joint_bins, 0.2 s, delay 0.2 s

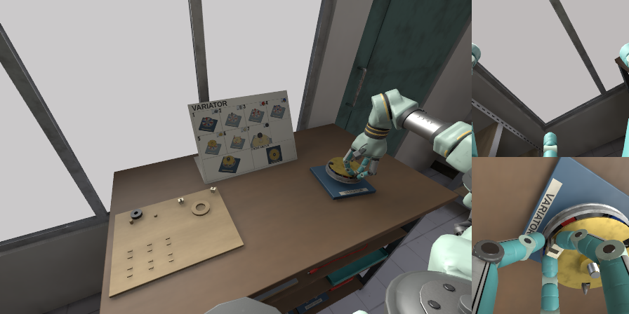R joints 70 87 -67 75 -130 114 150, 358 -671 91, 0 -1 -100, 94 -34 1, 17, tips 0 -16 146, 14 8 146, -15 8 146. L joints 16 62 48 142 -132 93 -93, 398 390 413, 98 -20 -7, -21 -98 -5, 142, tips 0 82 147, 71 -41 147, -71 -41 147. Torso joints 356. Base. Head -30 36. Camera 99 -44 546, 70 -40 -59, -50 -87 0

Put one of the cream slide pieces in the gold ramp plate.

129 128 128 128 127 130 127 34 128 126 128 131 128 128 125 128 128 128 128 128 128 128 128 128 255 128 128 128 128 128 128 128 128 128 128 128 128 128 128 128
